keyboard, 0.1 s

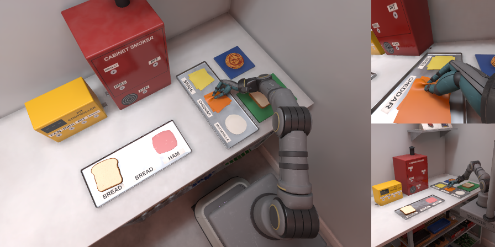R 130 853 487, -67 60 -43, -52 3 85, 0, tips 13 30 105, 14 44 106, 5 37 57. Base. Camera 871, -1 93 38, 100 1 0

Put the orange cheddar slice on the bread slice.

> d1 r11 s3
